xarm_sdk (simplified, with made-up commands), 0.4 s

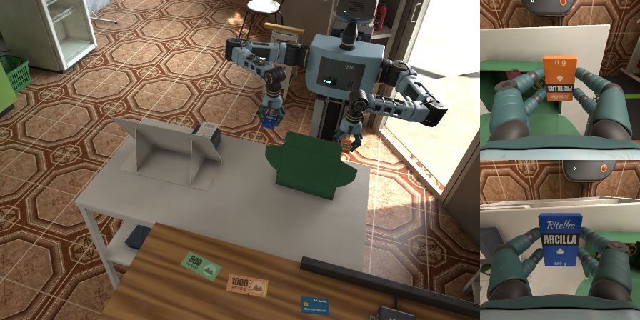R 378 -241 1021, 0 0 -100, -1 100 0, 50, tips 19 -32 131, 19 34 131, -19 33 131, -19 -33 131. L 418 100 1012, 0 0 -100, -1 100 0, 39, tips 18 28 131, 19 -28 131, -19 -28 131, -19 28 131. Base. Camera 1683 69 2022, -69 -24 -68, -34 94 2
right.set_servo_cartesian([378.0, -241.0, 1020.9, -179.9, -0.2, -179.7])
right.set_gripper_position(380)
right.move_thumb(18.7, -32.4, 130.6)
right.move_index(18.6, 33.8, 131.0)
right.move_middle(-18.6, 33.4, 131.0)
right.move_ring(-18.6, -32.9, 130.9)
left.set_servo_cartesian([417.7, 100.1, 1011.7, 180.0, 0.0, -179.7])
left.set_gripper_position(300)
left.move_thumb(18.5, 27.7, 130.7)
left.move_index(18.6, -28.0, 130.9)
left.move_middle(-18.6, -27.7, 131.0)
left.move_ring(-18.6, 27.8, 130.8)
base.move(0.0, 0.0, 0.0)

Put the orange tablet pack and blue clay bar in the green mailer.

right.set_servo_cartesian([377.9, -240.7, 1021.3, -179.9, -0.2, -179.7])
right.set_gripper_position(266)
right.move_thumb(18.7, -24.1, 129.1)
right.move_index(18.6, 20.0, 128.6)
right.move_middle(-18.6, 19.6, 128.3)
right.move_ring(-18.6, -20.1, 128.9)
left.set_servo_cartesian([438.0, 83.5, 1003.2, 180.0, -0.1, -180.2])
left.set_gripper_position(186)
left.move_thumb(18.5, 19.1, 128.8)
left.move_index(16.6, -15.0, 127.9)
left.move_middle(-20.6, -14.8, 128.0)
left.move_ring(-20.6, 14.8, 127.8)
base.move(0.1, 0.2, 0.0)
